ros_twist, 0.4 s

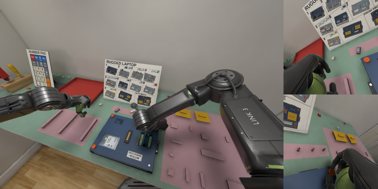R 382 -82 814, 1 -1 -100, 55 -83 2, 6, tips 18 32 106, 18 61 108, 6 44 68, -10 42 61, -21 40 55. L 430 300 906, -1 1 -100, -100 -1 1, 15, tips 17 -25 107, 18 -68 108, 6 -44 74, -10 -40 66, -21 -39 60. Base. Head 0 42. Camera 105 2 1322, 74 0 -67, 0 -100 0

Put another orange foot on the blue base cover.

right_twist: {linear: {x: 0.000, y: 0.001, z: 0.002}, angular: {x: 0.00, y: 0.00, z: 0.00}}
right_gripper: {position: 0.014}
right_thumb: {thumb_x: 0.000, thumb_y: -0.018, thumb_z: 0.004}
right_index: {index_x: -0.002, index_y: 0.022, index_z: 0.001}
right_middle: {middle_x: 0.000, middle_y: 0.000, middle_z: 0.002}
right_ring: {ring_x: 0.000, ring_y: 0.000, ring_z: 0.000}
right_little: {little_x: 0.000, little_y: 0.000, little_z: 0.000}
left_twist: {linear: {x: 0.000, y: 0.000, z: 0.000}, angular: {x: 0.00, y: 0.00, z: 0.00}}
left_gripper: {position: 0.016}
left_thumb: {thumb_x: 0.000, thumb_y: 0.000, thumb_z: 0.000}
left_index: {index_x: 0.000, index_y: 0.000, index_z: 0.000}
left_middle: {middle_x: 0.000, middle_y: 0.000, middle_z: 0.000}
left_ring: {ring_x: 0.000, ring_y: 0.000, ring_z: 0.000}
left_little: {little_x: 0.000, little_y: 0.000, little_z: 0.000}
cmd_vel: {linear: {x: 0.000, y: 0.000}, angular: {z: 0.000}}
head: {pan: 0.00, tilt: 0.00}
